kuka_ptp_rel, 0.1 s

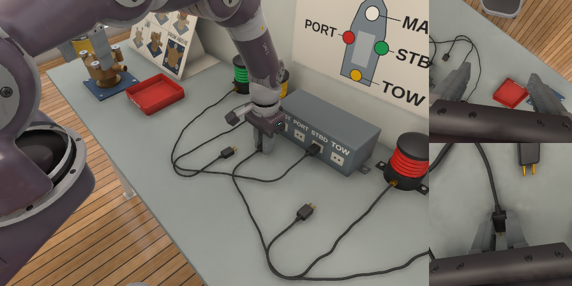R joints 11 78 19 54 0 29 16, 521 -280 894, 0 0 -100, 46 89 0, 21. L joints -28 17 14 119 0 30 28, 349 37 1188, 0 0 -100, 0 100 0, 94. Torso joints 937. Base. Camera -13 -471 1459, 61 39 -69, 46 -88 -10

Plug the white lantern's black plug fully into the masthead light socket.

R: PTP_REL {A1 -0.01, A2 -1.96, A3 0.54, A4 1.51, A5 0.01, A6 -0.09, A7 0.00}
R: GRIP(0.0)
L: PTP_REL {A1 0.00, A2 -0.04, A3 0.01, A4 0.05, A5 0.00, A6 -0.04, A7 0.00}
